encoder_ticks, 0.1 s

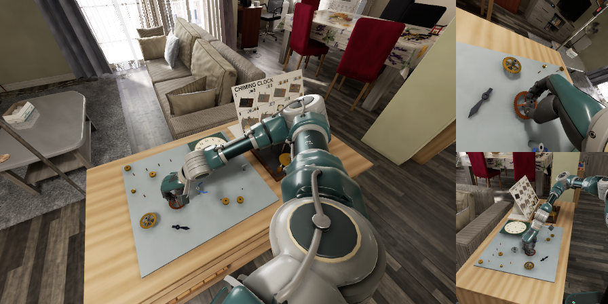R joints 71 68 -103 117 46 -34 35, 462 -179 45, -1 0 -100, 83 56 0, 17, tips 15 31 124, 23 64 125, 7 63 125, -10 41 66, -22 39 59. Torso joints 657. Base. Head -49 47. Camera 105 -64 648, 45 -51 -73, -75 -66 0
2856,2817,877,3374,2576,1666,2449,17,15,31,124,23,64,125,7,63,125,-10,41,66,-22,39,59,657,0,0,2048,1495,2584

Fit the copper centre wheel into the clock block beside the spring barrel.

2850,2815,878,3371,2568,1669,2454,18,15,30,124,23,63,126,7,63,125,-10,41,66,-21,39,58,658,0,0,2048,1496,2584
